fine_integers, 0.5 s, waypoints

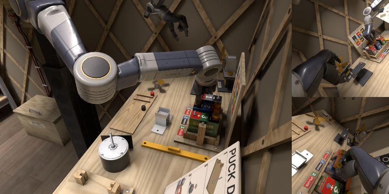R 521 0 134, 0 -1 -100, -2 100 -1, 9, tips 14 30 124, 15 64 125, 7 44 70, -10 40 62, -21 40 56. L 364 346 260, 48 -21 -85, -78 35 -52, 31, tips 15 -15 125, 15 -78 125, 6 -43 74, -10 -41 66, -22 -39 59. Base. Camera 579 -625 574, -34 75 -57, 93 38 -5
52097,-25,13422,303,-31371,92,905,1439,2986,12419,1507,6378,12547,653,4404,6982,-1002,4048,6187,-2097,3988,5594,36392,34611,26009,-15100,23199,-6523,3060,1517,-1511,12456,1499,-7818,12548,611,-4326,7416,-985,-4058,6565,-2161,-3870,5941,0,0,0

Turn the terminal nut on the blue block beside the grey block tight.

52038,-102,13432,-12432,-28837,-21,0,1627,4211,12080,1715,4987,12109,658,4407,6545,-995,4151,5710,-2140,4099,5242,36400,34592,26021,-15096,23188,-6512,3035,1513,-1460,12457,1496,-7798,12546,612,-4378,7358,-989,-4069,6492,-2127,-3876,5862,10,4,1
